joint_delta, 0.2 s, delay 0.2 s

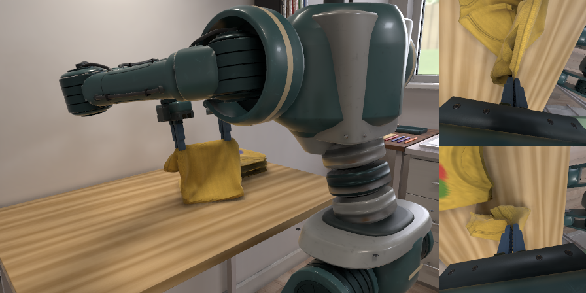R joints 78 28 -76 97 -89 101 158, 427 -84 968, -18 5 -98, -98 -1 18, 4. L joints 81 28 -80 97 93 -98 -21, 431 83 968, -16 -4 -99, -99 -1 16, 2. Torso joints 404. Base. Camera -342 607 1186, 74 -64 -23, -66 -75 -2

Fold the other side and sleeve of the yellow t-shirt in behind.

R507480495440479491457501 L502486498455481507466501 B500500500
